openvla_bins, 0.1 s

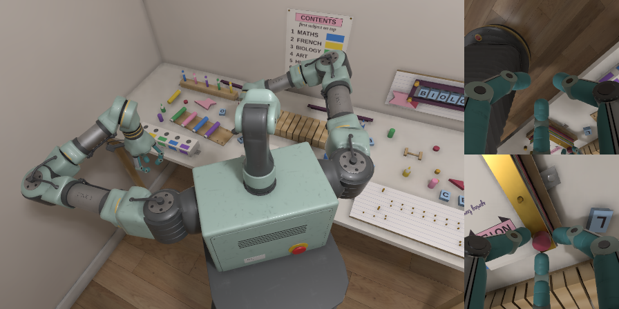R 94 -59 1233, 11 63 77, -13 -76 64, 29, tips 0 -22 147, 19 11 146, -19 11 147. L -280 30 1028, 11 63 77, -68 -52 52, 29, tips 0 23 147, 19 -11 147, -20 -11 147. Base. Camera 996, -10 -63 -77

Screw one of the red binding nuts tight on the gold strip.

128 128 128 127 126 126 52 128 128 128 128 128 128 128 128 128 128 128 128 128 128 128 53 128 128 128 128 128 128 128 128 128 128 128 128
